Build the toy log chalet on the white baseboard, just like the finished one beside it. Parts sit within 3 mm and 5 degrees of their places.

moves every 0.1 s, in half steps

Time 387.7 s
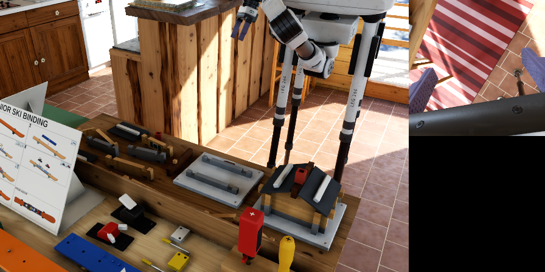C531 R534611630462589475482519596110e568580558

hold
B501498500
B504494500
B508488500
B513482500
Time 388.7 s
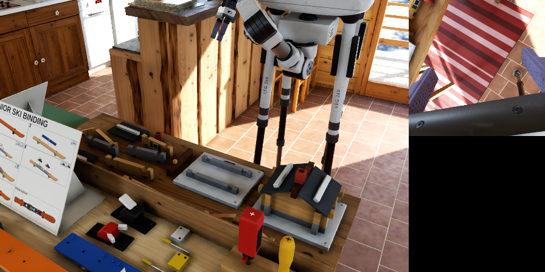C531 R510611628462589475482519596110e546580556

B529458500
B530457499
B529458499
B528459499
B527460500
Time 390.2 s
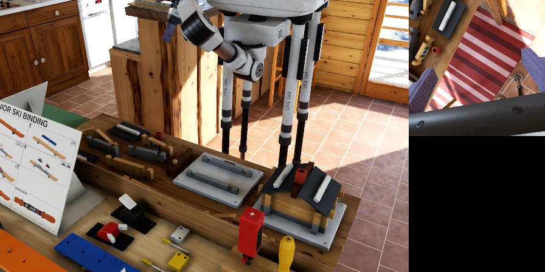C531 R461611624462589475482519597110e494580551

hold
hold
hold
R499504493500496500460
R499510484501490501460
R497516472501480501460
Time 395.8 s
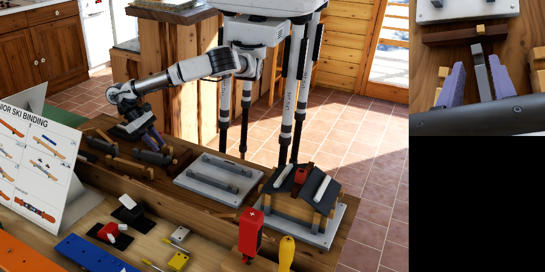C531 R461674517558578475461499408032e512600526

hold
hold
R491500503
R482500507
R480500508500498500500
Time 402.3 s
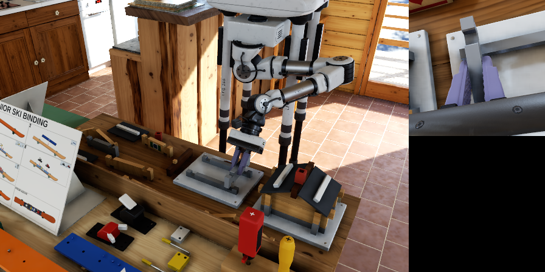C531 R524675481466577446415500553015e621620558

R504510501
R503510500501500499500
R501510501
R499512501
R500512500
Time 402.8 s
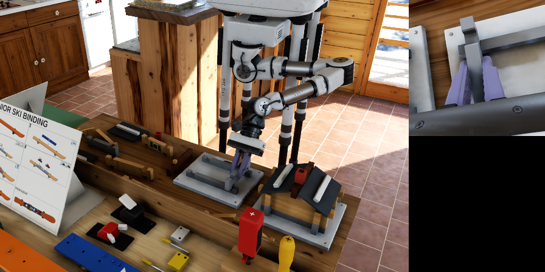C531 R524678481467578446415500553015e621621557

R500512500
R500512500
R500512500
R500510500
R500510500
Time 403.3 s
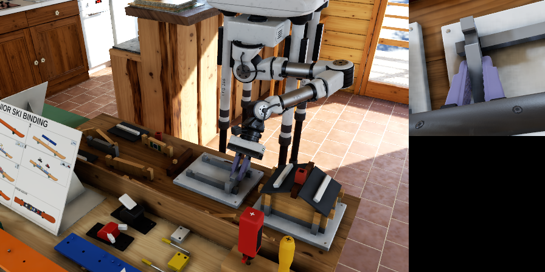C531 R524681481467578446415500553015e621623557

R500510500
hold
R500502500
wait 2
R500500500500500500512
hold
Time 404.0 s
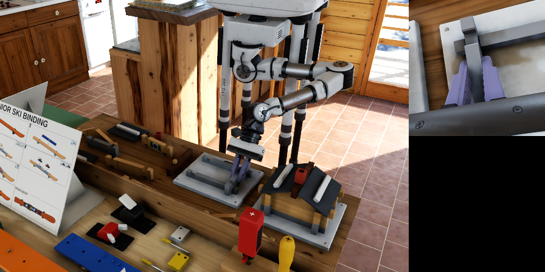C531 R524683481467578446415500553015e621624557

hold
hold
hold
hold
R500486500
R500468500e499472504
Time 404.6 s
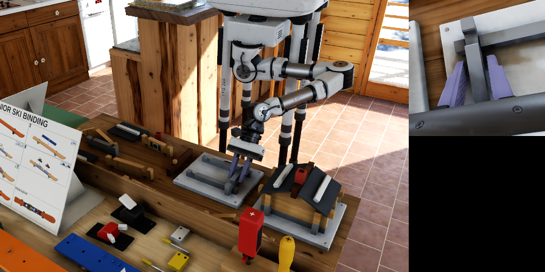C531 R524682481467578446415500553027e621624557

R494446503
R484434507500504500500
R463448517500514500500
R439472526500522500500
R415492536499530501500
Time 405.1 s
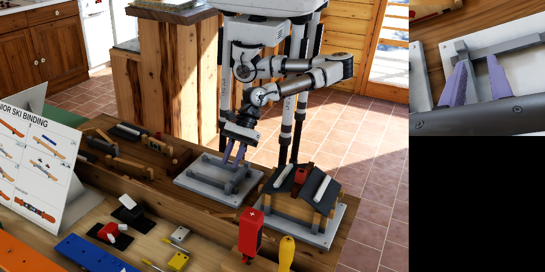C531 R517669484462578449420501560027e619616555

R399500543499534501500
R394502549500538500500e459500445
R394502549500538500500e451498442
R394504549500538500500e447502440
R394504549499538501500e441506440
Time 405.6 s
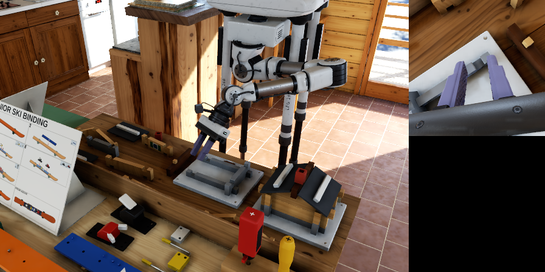C531 R490670497448577464444501583027e607616541

R394502549500538503500
R396502549501538501500
R395502550500538500500
R395502550500538500500
R396502549499536501500
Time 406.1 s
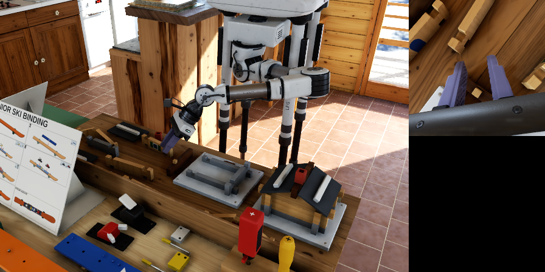C531 R462670510438577484476501597027e588618526

R396502549500536503500
R398504550501538501500
R398504550500538500500
R398502550500538500500
R398502550501538501500
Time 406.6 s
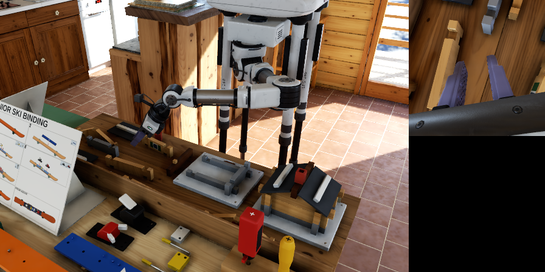C531 R435671524436577506510500599027e562624516

R399502549500536503500
R399504549499536501500
R403504547499536501500
R411504546500534500500
R425506538500528500500
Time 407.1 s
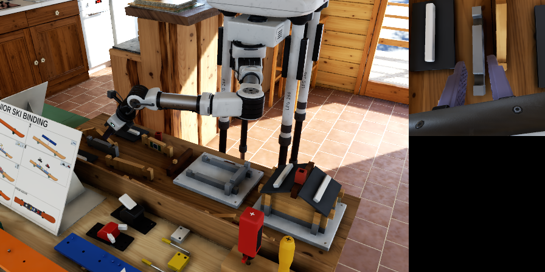C531 R409672537441576527542500591027e533631514

R442510529500522500500
R462510518501514501500
R477510511501508501500
R490506504
R496502501
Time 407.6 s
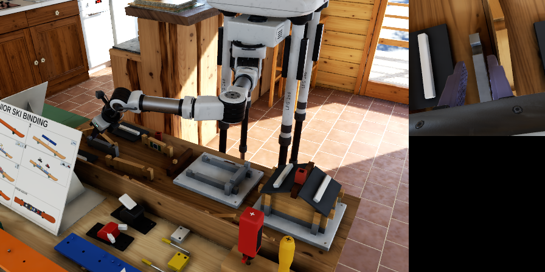C531 R399674542445576535553500585027e522635516

hold
hold
R500510500
R501524501497502500500
R501542501
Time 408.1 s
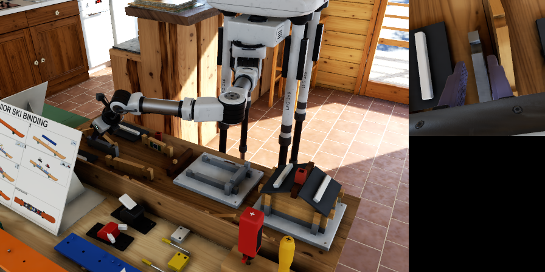C531 R399676542445576534553501585027e521636517

R500552500
R500544500
R500528500
R500514500
hold
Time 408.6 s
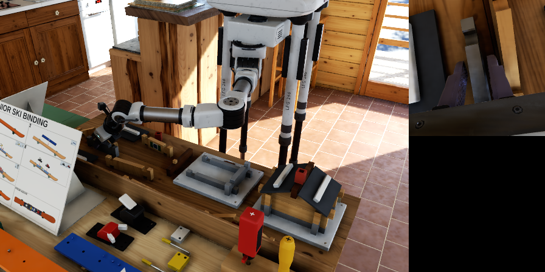C531 R399686542445576534554501584027e521641517

hold
R500498500500500500473
hold
R500500500
hold
hold
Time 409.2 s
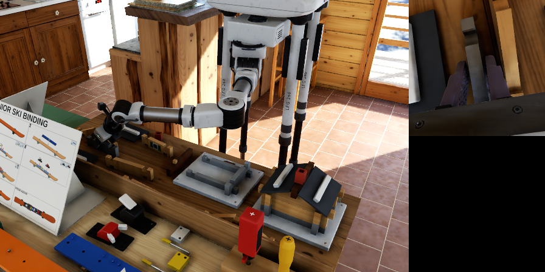C531 R399686542445576534554501584016e521641517

hold
hold
hold
R500486500
R501470499
R507448496500496500500
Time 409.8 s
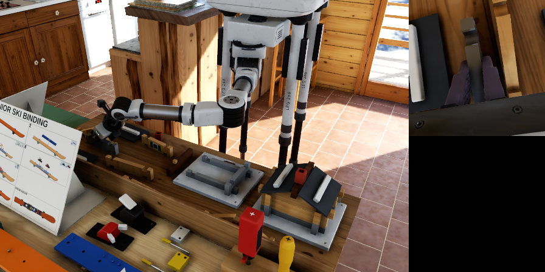C531 R400682542445576534554501584015e522639517

R516434493500492500500
R535442485500482500500
R555462476500472500500
R568478469501466501500
R572486468503466500500
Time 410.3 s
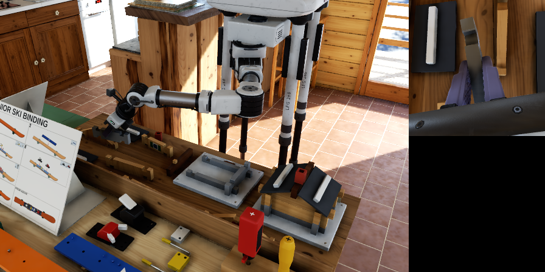C531 R412671536439576521534501594015e535629514

R574490467501464499500
R575490465500464500500
R575490465500464500500
R577490467501464499500
R577490467501462499500
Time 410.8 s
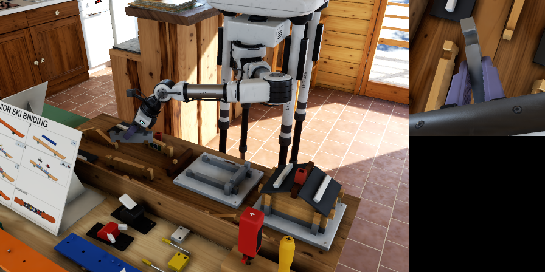C531 R432668527435576500501500600015e557619516

R577492467500462500500
R577494464500464500500
R577496464500464500500
R578500465500462500500
R578502468500462500500
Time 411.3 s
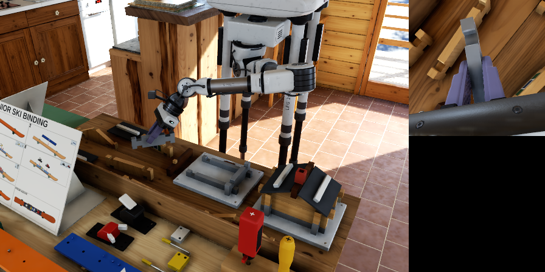C531 R452667517439576478467500594015e576612522

R577502467501464499500
R578502465501464499500
R579502467500462500500
R579502467500462500500
R579502467500464500500e548492534
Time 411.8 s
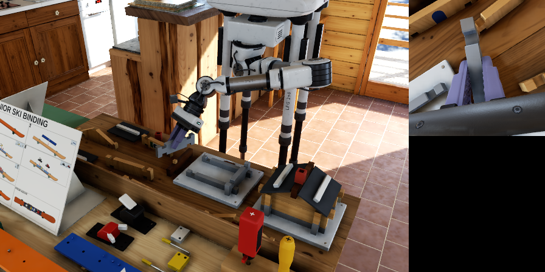C531 R473668508449576460438499578015e591611530

R579504467499464499500e545490534
R578506468499464499500e539494531
R575508471501464499500e537500529
R562518475501470499500e528506520
R547528482500478500500e521514513
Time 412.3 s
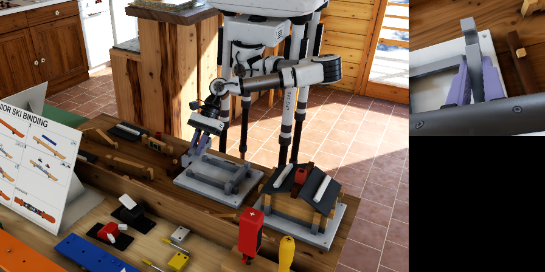C531 R492671501463576447417500556015e602611538

R528528489500488500500
R513524496500494500500
R504514499
R500506500
hold
hold
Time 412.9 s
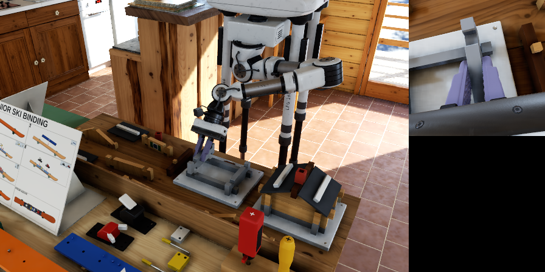C531 R495675499465576445415500553015e603614538

R500502500
R499506499
R499508499
R499508499499500499500
R500508500
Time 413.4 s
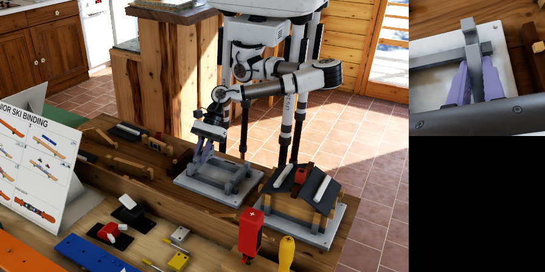C531 R494677499466576445415500553015e603615537

R500510500
R500512500
R500512500
R500510500
R500510500
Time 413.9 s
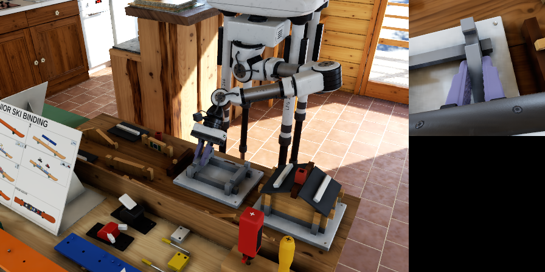C531 R494680499466576445415500553015e603617536

R500512500
R500512500
R500512500
R500508500
hold
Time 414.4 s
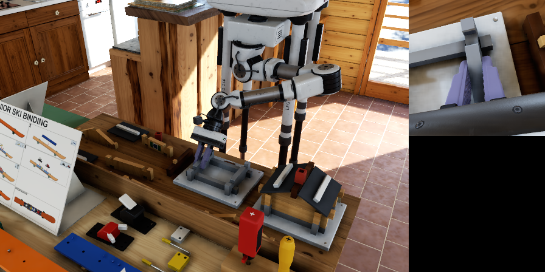C531 R494682499466576445415500553015e602619536

hold
R500502500500500500512
hold
hold
hold
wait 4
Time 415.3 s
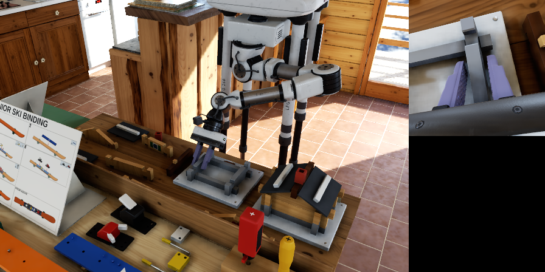C531 R494683499466576445415500553027e602619536

R500484500
R499466499e501468507
R497444494
R492432483500502500500
R476446459
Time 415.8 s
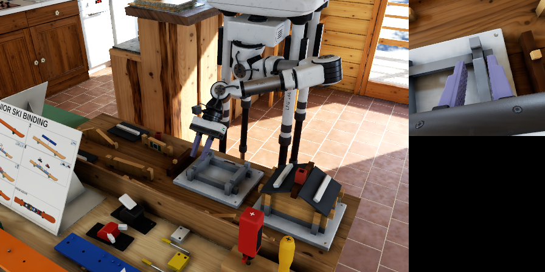C531 R493670497465576445416500554027e602611538

R461470435500504500496
R448494416500504500500
R444504406500506500500e438510454
R443510402e438516454
R444510403500504500500e438522457
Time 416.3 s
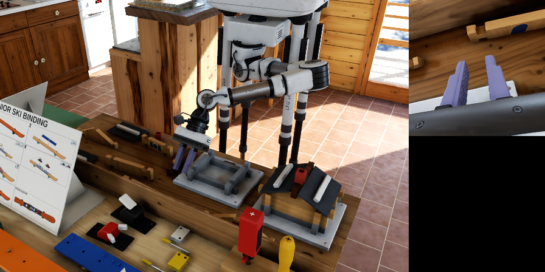C531 R479669474464577447418500557023e589612528

R447514412500504500500e441522463
R454514425499504501500e448520470
R469514446499504501500
R480510466
R490506484
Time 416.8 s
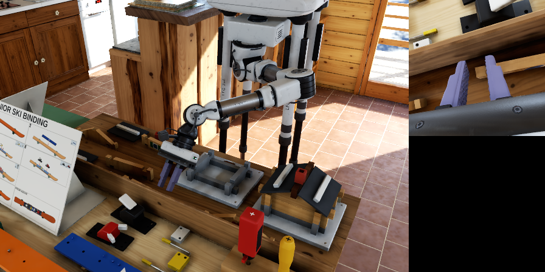C531 R470672459461576448419499559023e577617521

hold
hold
hold
R501504501
R500508500
R501512499
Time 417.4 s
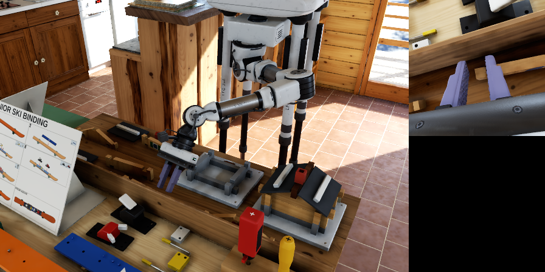C531 R470673459461576448419500559023e576618521

R500512500
R501512501
R500512500
R500512500
R500510500
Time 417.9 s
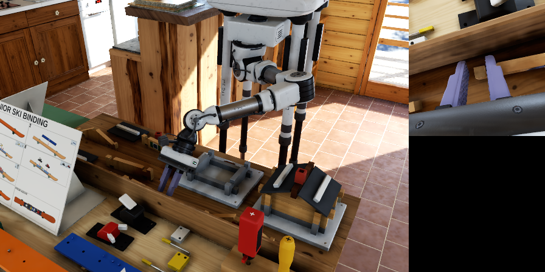C531 R470676459461576448419500559023e576620520

R501510501
R501512501
R500514500
R500512500
R500512500
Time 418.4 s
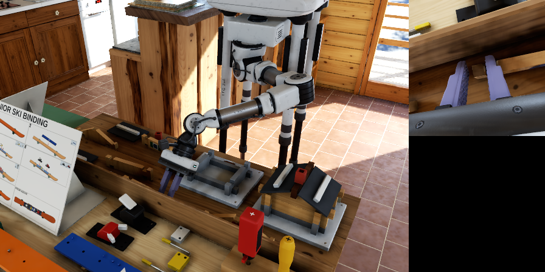C531 R470679459461576448419500559023e576621520

R500512500
R500512500
R500508500
R500504500
hold
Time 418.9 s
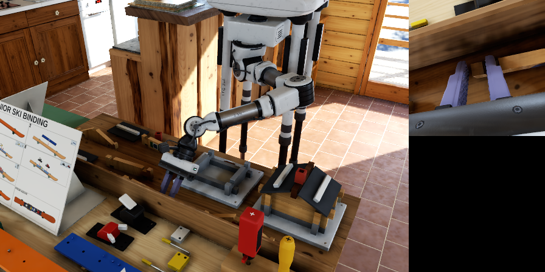C531 R470682459461576448419500559023e576623520

R500500500500498500477
hold
R500500500500500500500
hold
hold
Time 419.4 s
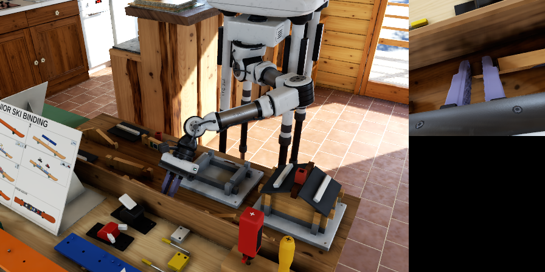C531 R470682459462576448419500559016e576623520

hold
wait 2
R500488500
R504472501
R517448509
R534432517
